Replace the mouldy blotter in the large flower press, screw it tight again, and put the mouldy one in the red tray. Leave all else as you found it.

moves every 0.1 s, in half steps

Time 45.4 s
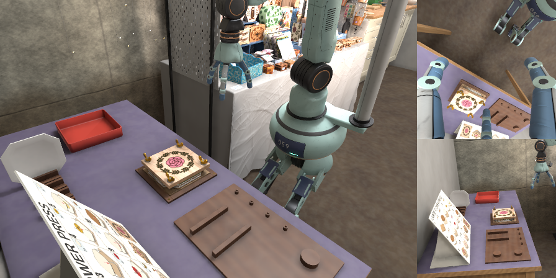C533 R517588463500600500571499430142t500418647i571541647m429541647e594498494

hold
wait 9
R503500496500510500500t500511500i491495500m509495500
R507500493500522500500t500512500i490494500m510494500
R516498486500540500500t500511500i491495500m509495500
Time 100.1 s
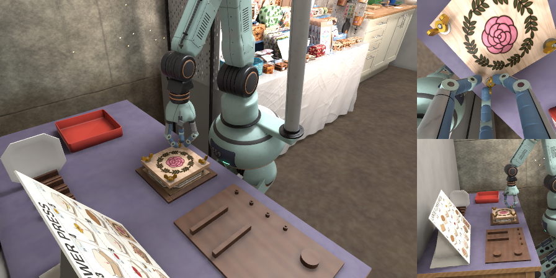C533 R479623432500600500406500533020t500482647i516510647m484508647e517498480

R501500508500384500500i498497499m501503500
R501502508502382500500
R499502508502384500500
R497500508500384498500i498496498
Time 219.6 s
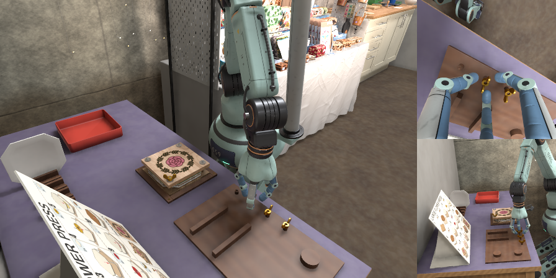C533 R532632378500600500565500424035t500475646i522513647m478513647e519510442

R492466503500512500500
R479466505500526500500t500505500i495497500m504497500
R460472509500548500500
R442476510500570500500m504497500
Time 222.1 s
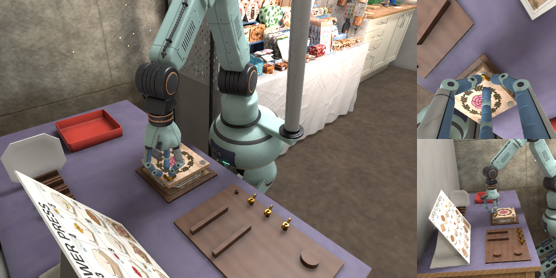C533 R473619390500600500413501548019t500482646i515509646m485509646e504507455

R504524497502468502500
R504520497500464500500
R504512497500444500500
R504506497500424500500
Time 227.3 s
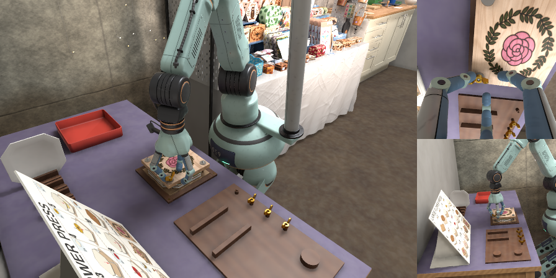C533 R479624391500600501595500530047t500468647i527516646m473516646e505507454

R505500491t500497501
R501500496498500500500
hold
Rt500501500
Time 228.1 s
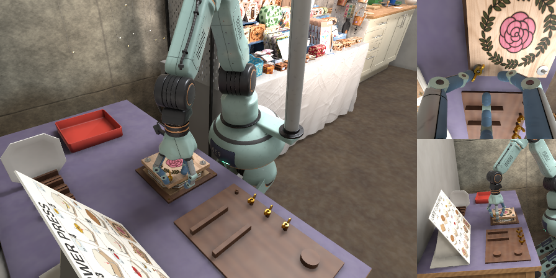C533 R483624387500600500598500518049t500465647i527516646m473516646e505507453

R549500513500528500500t500504499
R527500536500528500500t500505499
R496500548500528500500t500506498
R463500533500530498500t500505499
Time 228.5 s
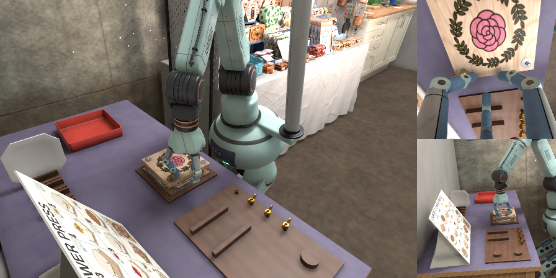C533 R486624394499600500600501498044t500472645i527516646m473516646e508505457

R445500505500530498500
R452502469500530500500t500497501
R471500444500530500500t500495501
R506500440500528500500t500495501
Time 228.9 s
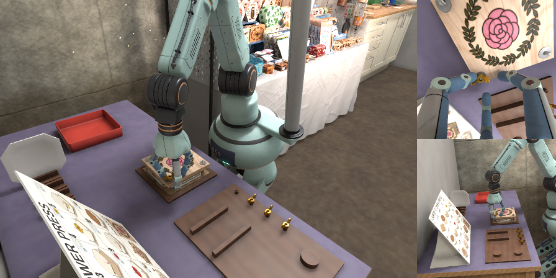C533 R478624387500600500597500475046t500470646i527516646m473516646e504507453

R535500450500528500500t500496501
R551500483500528500500
R548500517498528500500
R521500541498528500500t500504499
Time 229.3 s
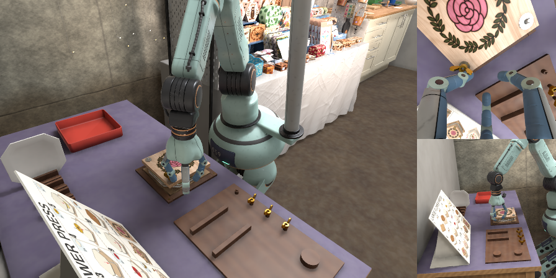C533 R486624384500600500591500458049t500465647i527516646m473516646e506508451

R489500551500528500500t500504499
R459500535502528500500t500501500
R441500504500530500500
R448500469500530500500t500498501
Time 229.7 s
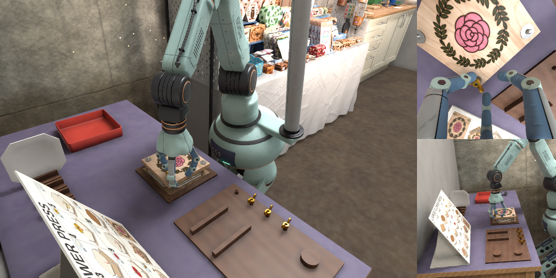C533 R478623389500600500578500437045t500471646i527516646m473516646e505507454

R469500445500528500500t500497501
R504500440500528500500t500497501
R533500452500528500500
R546500490500528500500t500502500
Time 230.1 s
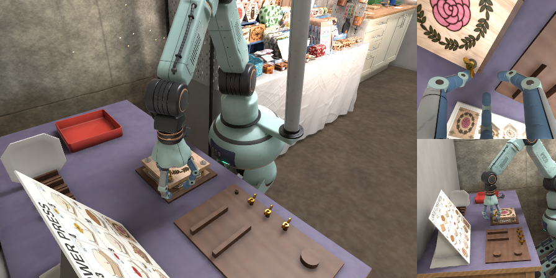C533 R480624379500600501563501422050t500464648i527516646m473516646e503511447

R543500522498528500500
R518500547498528500500t500505499
R487500555500530500500
R453500536500530500500
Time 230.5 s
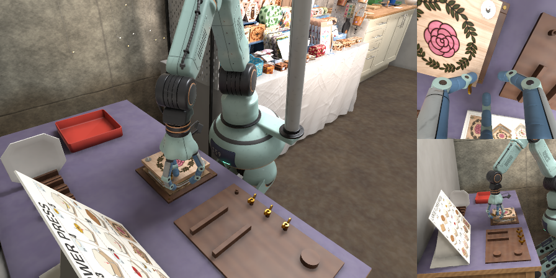C533 R482623386500600500547500412044t500472646i527516646m473516646e505507452

R439500506500528498500t500497500
R447500471500528498500t500496501
R469500447500528500500t500496501
R503500446500528502500
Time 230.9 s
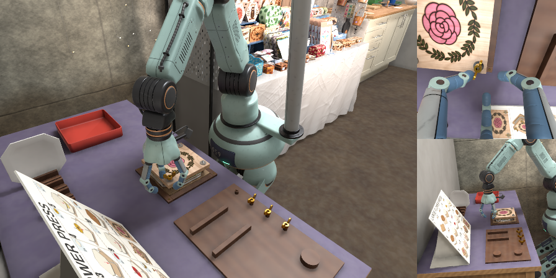C533 R472623381501600500525500403049t500465648i527516646m473516646e501511448

R534500460500528502500
R545500494500528500500t500503499
R540500530500528500500t500504499
R515500552498530500500t500503499
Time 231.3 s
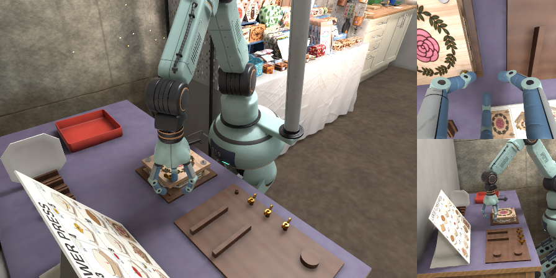C533 R480623381500600500504500400045t500471646i527516646m473516646e503510447

R484502558498530500500
R453502538500530498500
R439500506500528500500t500497501
R447500473502528500500t500497501
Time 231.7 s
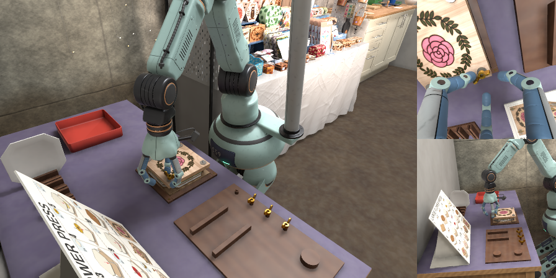C533 R470623386500600500482500402046t500469646i527516646m473516646e502509451

R470500452500530500500t500499500
R508500457500530500500t500506498i493496498m507496498
R537500477500526502500t500504500i496498500m503498500
R540500501500516502500t500506499i493496498m507496498
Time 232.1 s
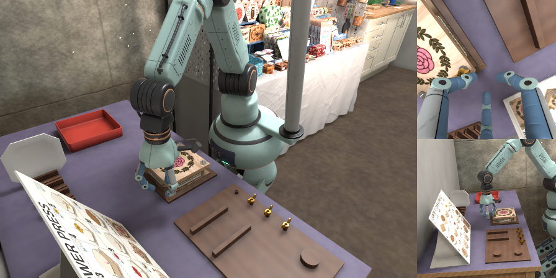C533 R472623379500600500464500407038t500472645i523514646m477513645e501512446

R530500518t500515495i481489492m518490492
R523498511t500504499i495497499m504497499
R520496499t500496502i505503503m495503503
R516498514
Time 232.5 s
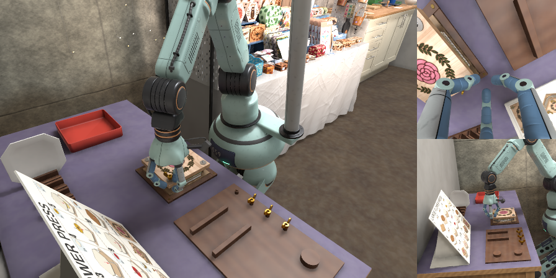C533 R478623381500600500462500408028t500476645i518511645m481511645e503510448

R511500540
R493500552
R476500543
R478500525i501500500
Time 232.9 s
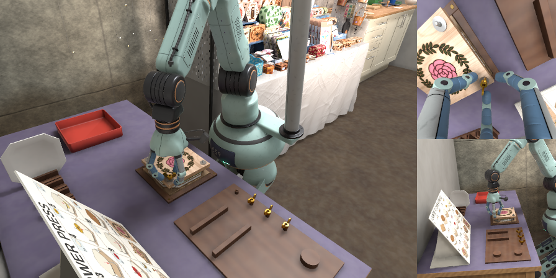C533 R475623390500600500462500408038t500473647i523513647m477514647e504507453

hold
hold
R500500500
hold
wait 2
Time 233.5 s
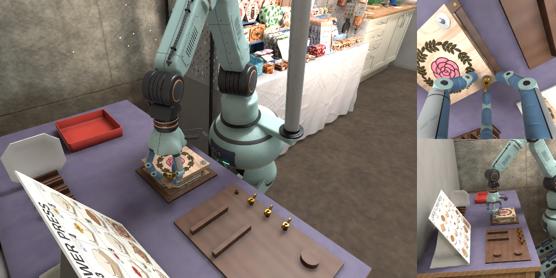C533 R475623391500600500462500408038t500473647i524513647m477514647e504507454

R498504498500464500500t500502499i497499499m502499499
R498506498500434500500t500506498i493496497m506496498
R498504498500450500500t500505500i495497500m504497500
hold
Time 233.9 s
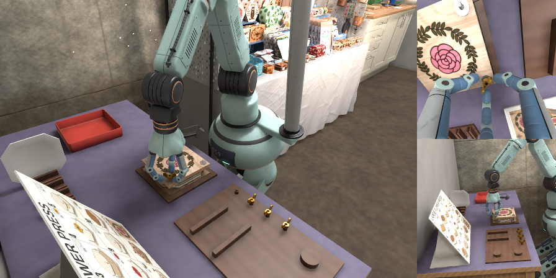C533 R475623390500600500492500400029t500477645i519511645m481511645e504507453

Rt500502501i498499501m502499501
Rt500504500i496498500m503498500
Rt500505500i496498500m504498500
Rt500505500i496498500m504498500
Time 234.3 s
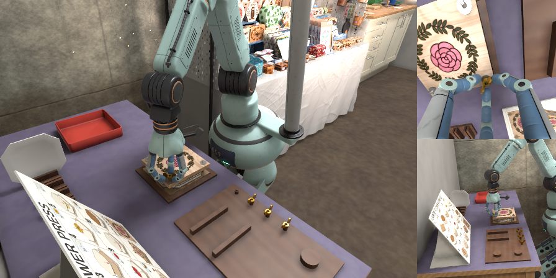C533 R475623390500600500493500400022t500481646i516509646m483510646e503507453

Rt500504500i496498500m504498500
Rt500505500i496498500m504498500
Rt500505500i496497500m504498500
Rt500499500i496497500m504497500
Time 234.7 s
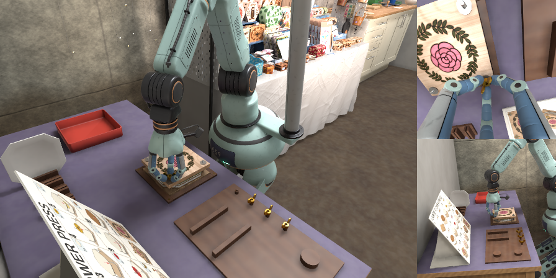C533 R475623390500600500493500400013t500485647i512508647m488508647e503507453

Ri500499500m504497500
Rm505496499
Ri501500499m506496499
Rm506496499
Rt500501500i498499499m502498499
Rt500504498i493496497m506495496
Rt500508497i489494495m510493493
Rt500509496i488493494m512492492
R502496502
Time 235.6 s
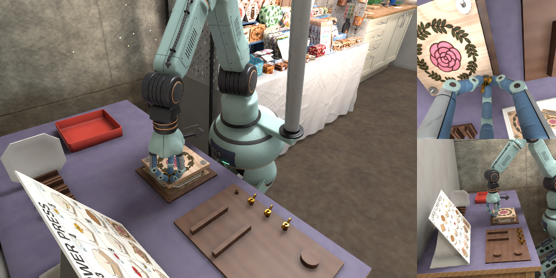C533 R475624390500600500493500400009t500485646i511507646m491506647e503507453

R502492502
hold
Ri489493494
hold
hold
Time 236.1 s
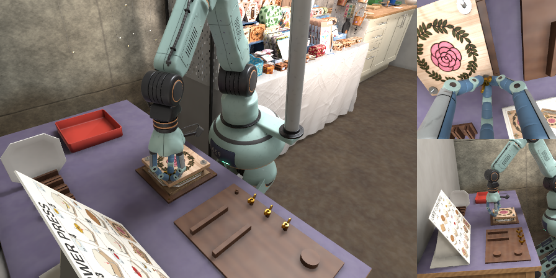C533 R475623390500600500493500400009t500486646i511507646m492506647e504507454

R500502500t500504498i494496497m505496497
R500504500t500501500i499500500m501500500
Rt500498500i502501500m498501500
R500500502t500496500i504502500m497502500
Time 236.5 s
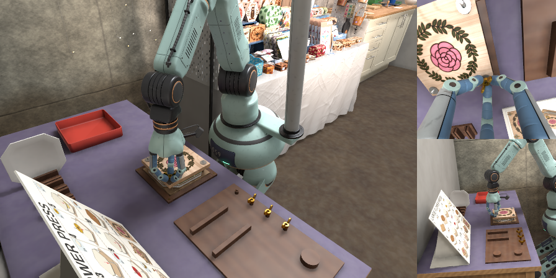C533 R475623390500600500493500400012t500484646i512508647m490508647e504507453

Rt500489500i510505499m488506499
Rt500488500i514507499m483508498
Rt500492500i510505500m485506499
Ri505502500m493503500
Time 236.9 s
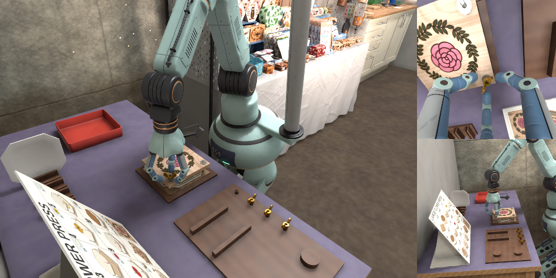C533 R475623390500600500493500400039t500473646i524514646m476514646e504507454

R500500498t500497501i503502501m497501501
R497500496t500497500
R495500493t500496500i503502500m498501500
R489500490
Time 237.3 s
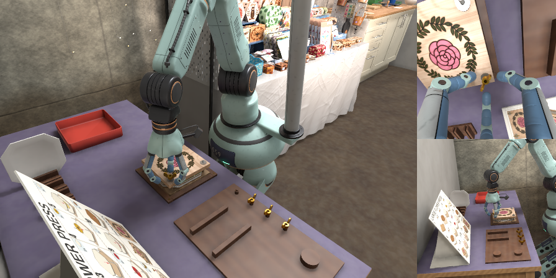C533 R474623389500600500493500400045t500469647i526515647m474515647e503508453

R486500486
R481502479
R479502475
R486500468
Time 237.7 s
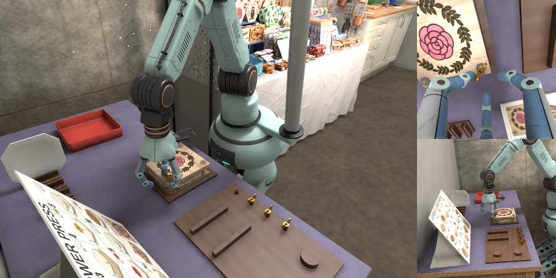C533 R470624385500600500493500400047t500468647i527516646m473516646e501510450

R497498461500498500500
R515498460500486500500
R537500467498476500500t500508498
R551502483498470500500t500513498
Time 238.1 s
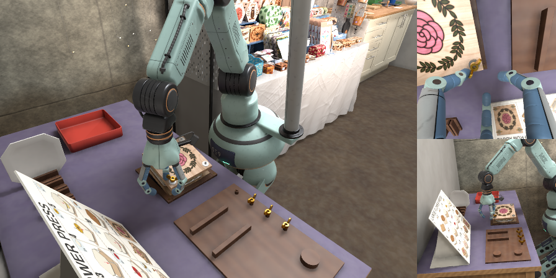C533 R474623378500600500506500400052t500461647i527516646m473516646e501512446

R554502505498470500500t500514498
R545504526498470500500t500511498
R527504540500472498500t500507499
R505502541500470498500
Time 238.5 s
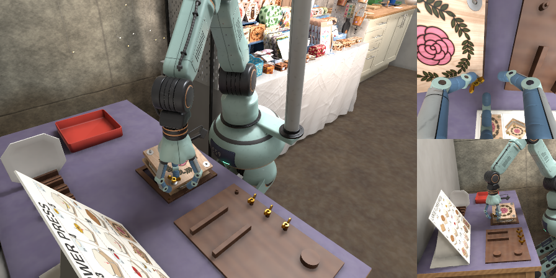C533 R481623383500600500525500403045t500471646i527516646m473516646e505509450

R487502535500470500500t500503499
R479500519500470500500t500498500
R479500505500472498500t500495501
R486500500500482500500t500495501
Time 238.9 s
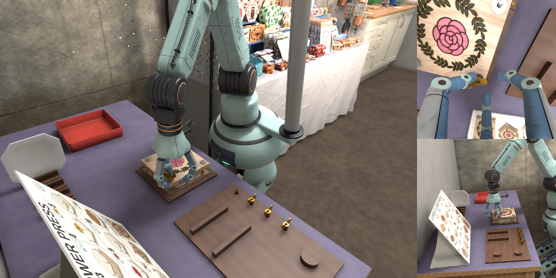C533 R477623387501600500547500412045t500471646i527516646m473516646e504508452

Rt500496501
Rt500498500
hold
R498500498500498500500
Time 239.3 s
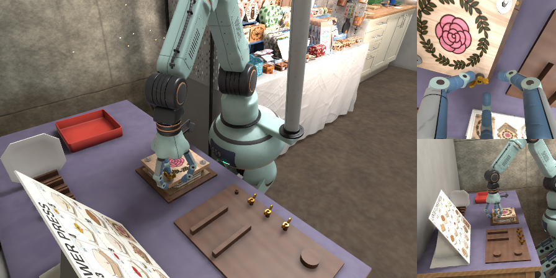C533 R477623387500600500548500413047t500468646i527516646m473516646e504508452

R491500495500488500500
R483500488500478500500
R492500473500472500500
R507500461500468500500
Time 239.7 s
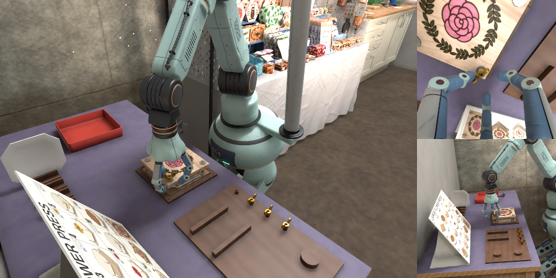C533 R475623383500600500563500422047t500468646i527516646m473516646e503509450

R533500466500468500500
R550498485500470500500
R552498517500472500500
R541500542500472500500
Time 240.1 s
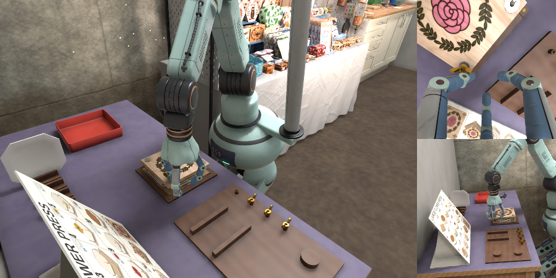C533 R485623383500600500579500438047t500468646i527516646m473516646e505509449

R515500556500470500500
R487500553500470500500
R465500534500470498500
R456500510502470498500
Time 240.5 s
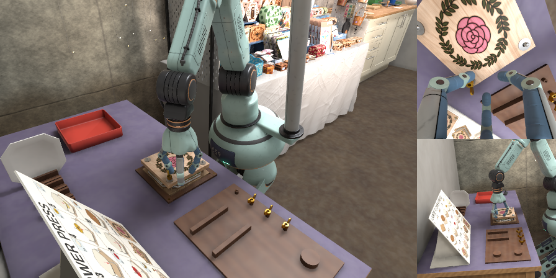C533 R483623392500600500589500455047t500468646i527516646m473516646e506505456

R462500485502470500500t500503500i496497499m504497499
R476500467500472502500t500504500i497498500m504498500
R498500467500482502500t500504500
R511500481i498499500m502499500
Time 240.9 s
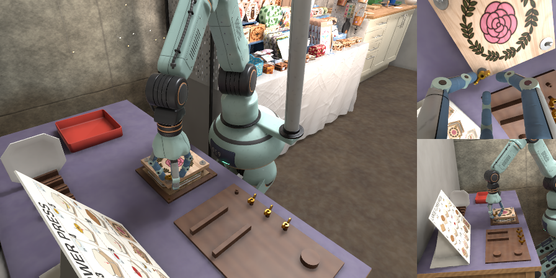C533 R478623386500600500596500473040t500472646i524514646m476514646e504508452

R495498509500500500500t500505499i493496498m507496498
R475498533t500501500i498499500m502499500
R476498527t500504499i495497498m505497498
Rt500498501i503502501m497502501
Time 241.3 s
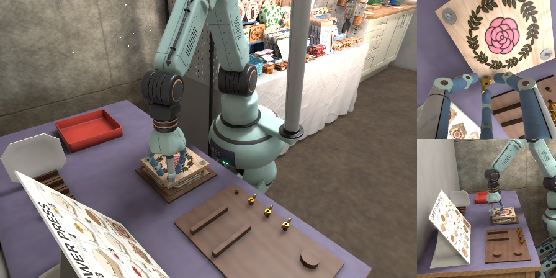C533 R475623390500600500596500473031t500475646i520511645m480512645e504507454

R500500500
Rt500498501
Ri502501501m498501501
hold
hold
